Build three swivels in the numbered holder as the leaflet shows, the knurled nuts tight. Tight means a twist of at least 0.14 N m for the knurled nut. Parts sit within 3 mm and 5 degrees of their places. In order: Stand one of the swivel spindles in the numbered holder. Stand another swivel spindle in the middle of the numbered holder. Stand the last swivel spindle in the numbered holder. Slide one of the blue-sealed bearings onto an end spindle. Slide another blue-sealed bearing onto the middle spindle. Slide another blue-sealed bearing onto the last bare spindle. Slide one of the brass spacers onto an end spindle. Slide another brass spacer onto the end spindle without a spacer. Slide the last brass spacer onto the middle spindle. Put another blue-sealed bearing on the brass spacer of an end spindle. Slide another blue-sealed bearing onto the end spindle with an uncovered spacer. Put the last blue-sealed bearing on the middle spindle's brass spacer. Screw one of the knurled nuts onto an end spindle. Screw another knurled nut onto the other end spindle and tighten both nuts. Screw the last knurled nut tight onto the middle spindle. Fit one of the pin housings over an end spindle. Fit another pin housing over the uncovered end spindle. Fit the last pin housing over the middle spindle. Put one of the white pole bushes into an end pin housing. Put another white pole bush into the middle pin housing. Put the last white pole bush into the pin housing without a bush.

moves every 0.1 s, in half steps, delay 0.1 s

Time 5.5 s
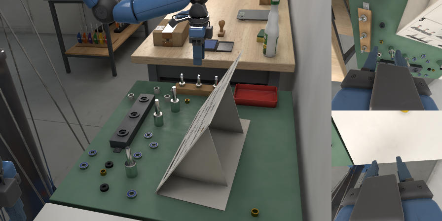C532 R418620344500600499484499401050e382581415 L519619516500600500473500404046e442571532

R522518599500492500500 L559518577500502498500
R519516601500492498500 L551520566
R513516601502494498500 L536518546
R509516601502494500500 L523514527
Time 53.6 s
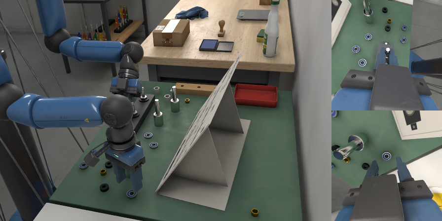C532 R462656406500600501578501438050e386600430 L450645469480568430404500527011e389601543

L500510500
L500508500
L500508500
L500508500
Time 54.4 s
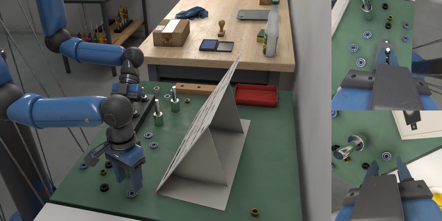C532 R462656406500600501578501438050e386600430 L450650469480568430404500527011e389601543

L500508500
L498508500
L498508500
hold
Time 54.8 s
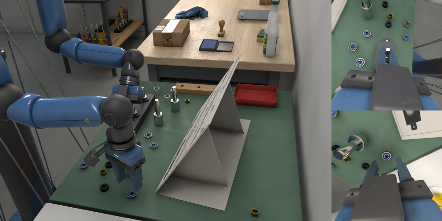C532 R462656406500600501578501438050e386600430 L450652469480568430404500527011e389601543

hold
L500500500500500500510
hold
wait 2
L500500500
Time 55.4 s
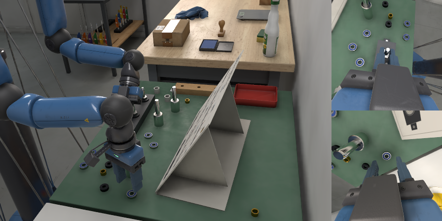C532 R462656406500600501578501438050e386600430 L450652469480568429404500527021e389601543

hold
L500496500500500500529
L500484500
R500502500 L500468500
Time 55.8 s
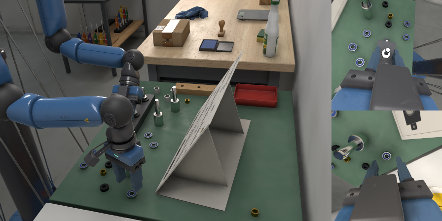C532 R462656406500600501578501438050e386600430 L450652469480568430404500527035e389601543

R500512500 L502450504502496500500
R500526502 L506440508506490498500
R500536502 L513446523510484498500
R500540502498500498460 L522458537510478498500
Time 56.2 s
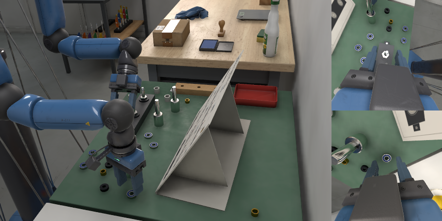C532 R462660406500600501578501438050e386600430 L451640471485571431402500522050e387601544

R500532500498500498460 L534474556512474499500
R498522500500500500460 L541486570516472499500
L541494574516470499500
R500502500500500500463 L537498568516472501500
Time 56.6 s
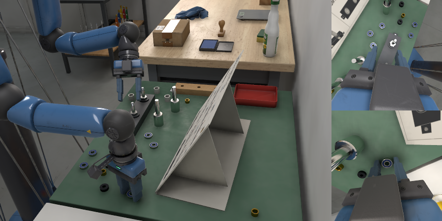C532 R462666407500600500578500438030e386600430 L459635484499578437400500502050e384600544

L530500551512480501500
L520502535508486500500
L509502516
L502500504
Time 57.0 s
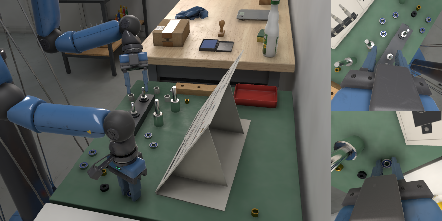C532 R462666407500600500578500438026e386600430 L464635494507582443401500487050e383600542

hold
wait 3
R496486504
R490474510
R475468527500502500500
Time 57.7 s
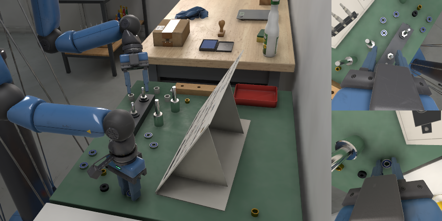C532 R462665407500600500578500438026e385600430 L464635494507582444401500487050e383600542

R456466544
R443468558500502500500
R437472567502504500500
R439472573502504500500
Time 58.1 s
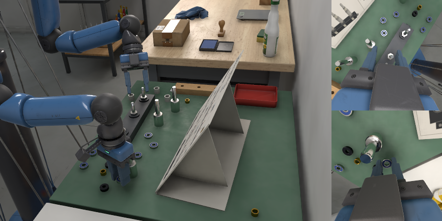C532 R453658415500600500577499436026e375601434 L464635494507582443401500487050e383600542

R445472576
R460474582500504502500
R476472589
R496472592502504500500
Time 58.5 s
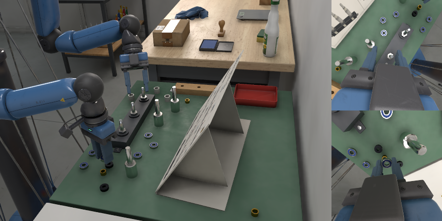C532 R442652432501600499575499434026e362601435 L464635494507582443401500487050e383600542

R512472593
R526474593502504502500
R534476590502504502500
R534482580
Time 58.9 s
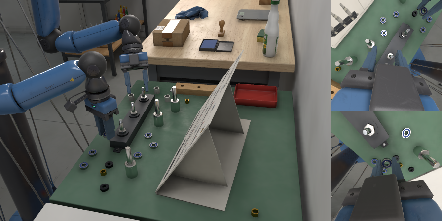C532 R443645452500600499574499432026e367601434 L464635494507582444401500487050e383600542

R531488569502502500500
R522498551
R513504531
R505504514
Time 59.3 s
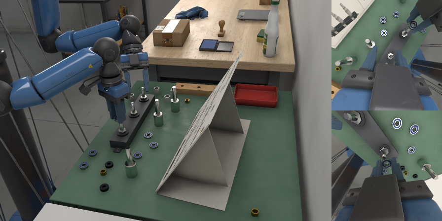C532 R449643467500600500572500431026e377601437 L464635494507582443401500487050e383600542

hold
hold
hold
R500502500
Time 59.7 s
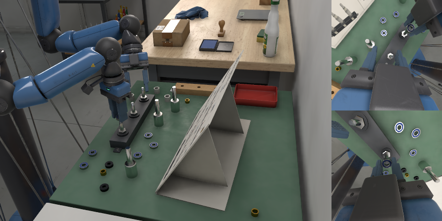C532 R450644469500600500572500431026e378601438 L464635494507582443401500487050e383600542

R500506500
R500510500
R500510500
R500508500
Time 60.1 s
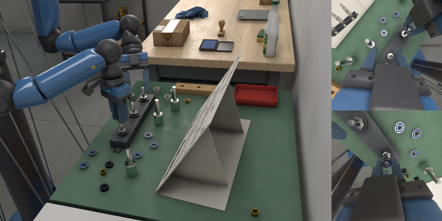C532 R450645469500600500572500431026e378601438 L464635494507582443401500487050e383600542

R500508500
R500510500
R500510500
R500510500
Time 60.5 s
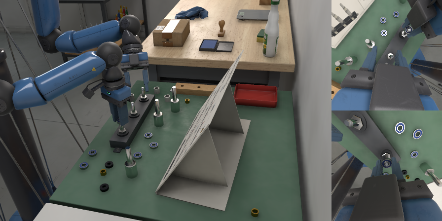C532 R450647469500600500572500431026e378601438 L464635494507582443401500487050e383600542

R500510500
R500510500
R500508500
R500508500
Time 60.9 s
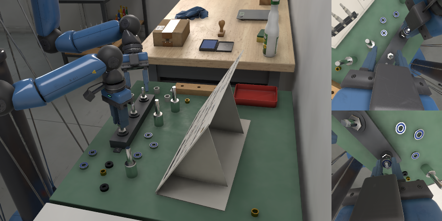C532 R450650469500600500572500431026e377601438 L464635494507582443401500487050e383600542

R500510500
R500510500
R500510500
R500510500
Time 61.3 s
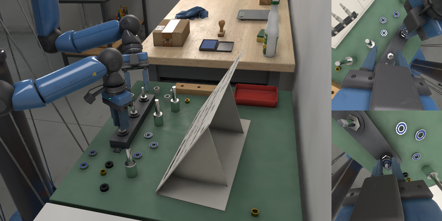C532 R450652469500600500572500431026e377601438 L464635494507582443401500487050e383600542

R500510500
R500508500500502500510
R500508500
R500508500
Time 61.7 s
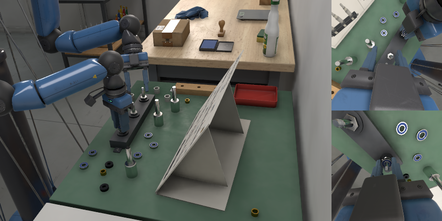C532 R450654469500600500572500431026e377601437 L464635494507582443401500487050e383600542

hold
hold
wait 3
R500482500500500500513 L503494512506500500500
R500466500 L507490528512500501500
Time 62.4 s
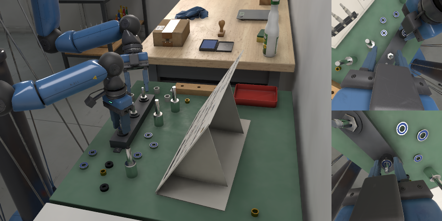C532 R450655469500600500572500430036e377601437 L464635494507582443401500487050e383600542

R498456498 L512494553518500503500
R490456494500504500500 L517504575524500503500
R475474483500510500500 L520508587528500503500
R455496470500514500500 L518510585528500503500
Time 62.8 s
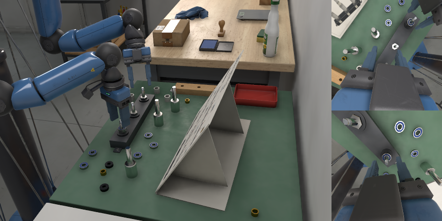C532 R450647469500600500572500430049e377601437 L466634503506588452401500487050e386601541

R436514457500520500500 L513508567522500503500
R424526451500526500500 L508504542516500503500
R428532453500524500500 L503502520
R440532459498520500500 L502500506504500500500
